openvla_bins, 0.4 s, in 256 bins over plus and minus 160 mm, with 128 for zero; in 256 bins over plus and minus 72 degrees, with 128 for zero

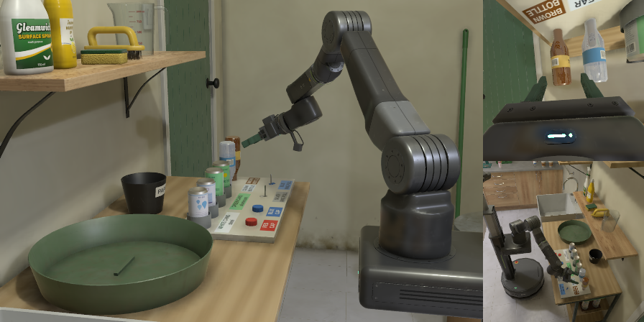R 31 -64 1819, -78 40 48, -44 20 -88, 68. Base. Camera 538, -1 -97 -24

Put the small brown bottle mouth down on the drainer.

143 104 70 120 127 107 187 128 128 128
